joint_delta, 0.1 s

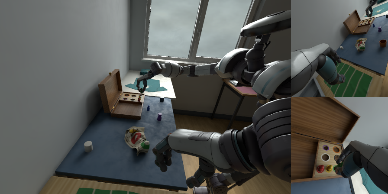R joints 66 65 -40 112 40 -80 64, 720 -434 895, 0 2 -100, 89 -45 -1, 15, tips 21 39 153, 30 73 155, 6 76 155. L joints 72 108 -46 120 119 -45 -27, 534 491 1081, 7 -5 -100, -82 57 -8, 50, tips 21 -23 153, 30 -93 154, 6 -93 154. Torso joints 429. Base. Camera 626 728 1401, 4 -90 -44, -99 -8 7

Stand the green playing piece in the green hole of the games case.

R485492497465473516510485t501508498i500495499m500497499 L500500500500500500500499t500500500i500500500 B500500500
